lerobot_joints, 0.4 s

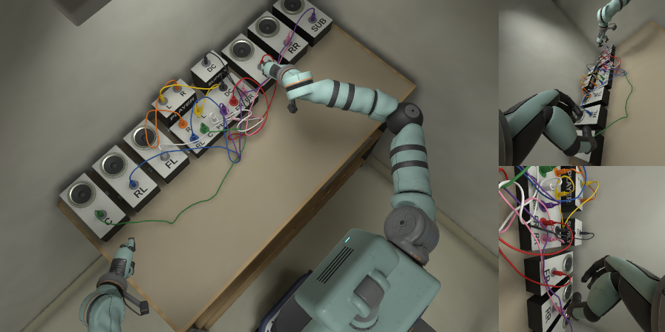R joints 67 70 -42 91 62 -81 30, 670 -409 181, 21 -61 -76, 95 31 1, 12, tips 14 22 90, 14 57 91, 5 37 62. L joints 101 95 -85 108 136 -39 -17, 554 253 232, 17 -20 -97, -64 73 -26, 12, tips 14 -22 90, 14 -57 91, 5 -37 62. Torso joints 163. Base. Camera 214 192 1421, 23 -24 -94, -73 -69 0
{"right_j1.pos": 67.5, "right_j2.pos": 70.4, "right_j3.pos": -42.5, "right_j4.pos": 91.1, "right_j5.pos": 61.9, "right_j6.pos": -81.3, "right_j7.pos": 30.0, "right_grip.pos": 15, "right_thumb_x.pos": 14.3, "right_thumb_y.pos": 21.7, "right_thumb_z.pos": 90.4, "right_index_x.pos": 14.5, "right_index_y.pos": 56.6, "right_index_z.pos": 91.0, "right_middle_x.pos": 5.5, "right_middle_y.pos": 36.9, "right_middle_z.pos": 62.4, "left_j1.pos": 100.7, "left_j2.pos": 94.6, "left_j3.pos": -85.3, "left_j4.pos": 107.9, "left_j5.pos": 136.0, "left_j6.pos": -39.4, "left_j7.pos": -17.3, "left_grip.pos": 15, "left_thumb_x.pos": 14.3, "left_thumb_y.pos": -22.1, "left_thumb_z.pos": 90.3, "left_index_x.pos": 14.3, "left_index_y.pos": -57.2, "left_index_z.pos": 91.3, "left_middle_x.pos": 5.0, "left_middle_y.pos": -36.8, "left_middle_z.pos": 62.3, "t1.pos": 163.0, "forward.pos": 0.0, "left.pos": 0.0, "turn_left.pos": 0.0}

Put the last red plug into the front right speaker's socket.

{"right_j1.pos": 62.6, "right_j2.pos": 78.3, "right_j3.pos": -36.8, "right_j4.pos": 96.2, "right_j5.pos": 81.1, "right_j6.pos": -79.4, "right_j7.pos": 32.1, "right_grip.pos": 16, "right_thumb_x.pos": 13.9, "right_thumb_y.pos": 21.3, "right_thumb_z.pos": 90.3, "right_index_x.pos": 14.5, "right_index_y.pos": 57.1, "right_index_z.pos": 91.0, "right_middle_x.pos": 5.5, "right_middle_y.pos": 36.9, "right_middle_z.pos": 62.5, "left_j1.pos": 100.7, "left_j2.pos": 94.5, "left_j3.pos": -85.3, "left_j4.pos": 107.8, "left_j5.pos": 135.9, "left_j6.pos": -39.4, "left_j7.pos": -17.2, "left_grip.pos": 15, "left_thumb_x.pos": 14.3, "left_thumb_y.pos": -22.3, "left_thumb_z.pos": 90.2, "left_index_x.pos": 14.2, "left_index_y.pos": -57.1, "left_index_z.pos": 91.4, "left_middle_x.pos": 4.9, "left_middle_y.pos": -36.9, "left_middle_z.pos": 62.3, "t1.pos": 163.0, "forward.pos": 0.0, "left.pos": 0.0, "turn_left.pos": 0.0}
